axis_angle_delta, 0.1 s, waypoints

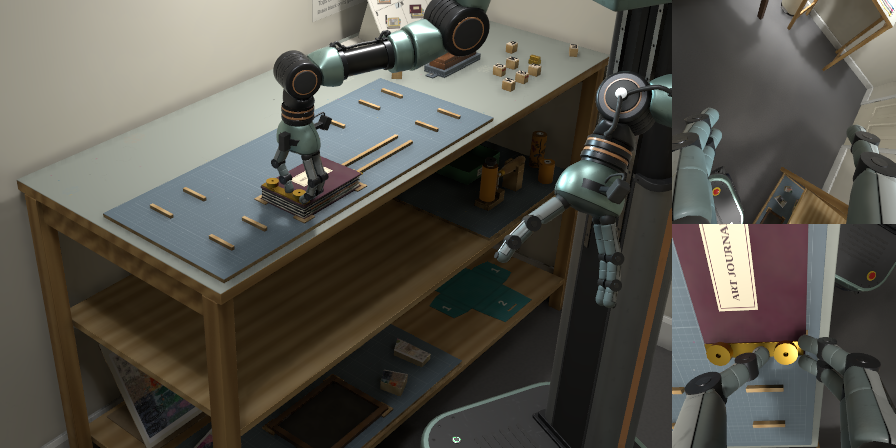R 456 -267 62, 0 0 -100, -44 90 0, 29, tips 0 -24 145, 12 22 147, -12 22 146. L 379 409 282, 55 31 -77, 80 -44 40, 126, tips 0 75 145, 12 -74 147, -12 -74 147. Base. Camera 1074 1240 1008, -36 -77 -53, -91 41 1

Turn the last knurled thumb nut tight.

right position: 0.1 0.1 0.0; rotation: 0.00 0.00 1.00 51.4; gripper: 2.8; thumb: 0.0 0.1 0.0; index: 0.0 0.0 0.0; middle: 0.0 0.0 0.0
left position: 0.0 0.0 -0.1; rotation: 0.63 -0.78 -0.07 0.1
base: 0.0 0.0 0.0
